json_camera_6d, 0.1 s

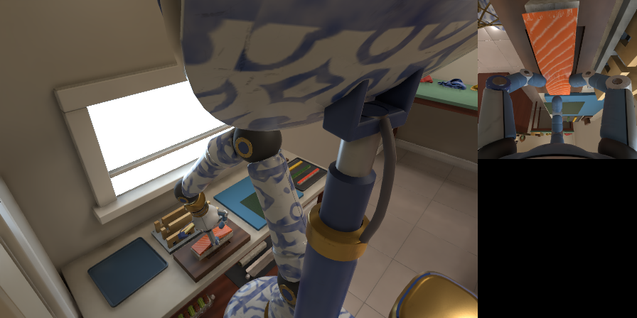R -80 258 953, 27 67 69, -21 -66 72, 39, tips 0 -28 133, 24 14 133, -24 13 132. Base. Camera 798, -1 -84 -54
{"arm": {"position": [-0.080, 0.258, 0.953], "rotation": [-0.939, 0.343, 0.032, -0.215, -0.655, 0.724], "gripper": 0.039, "thumb": [0.000, -0.028, 0.133], "index": [0.024, 0.014, 0.133], "middle": [-0.024, 0.013, 0.132]}, "base": [0.000, 0.000, 0.000]}

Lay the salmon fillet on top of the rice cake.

{"arm": {"position": [-0.080, 0.265, 0.956], "rotation": [-0.939, 0.342, 0.037, -0.210, -0.655, 0.726], "gripper": 0.037, "thumb": [0.000, -0.026, 0.132], "index": [0.023, 0.013, 0.132], "middle": [-0.024, 0.013, 0.133]}, "base": [0.000, 0.000, 0.000]}
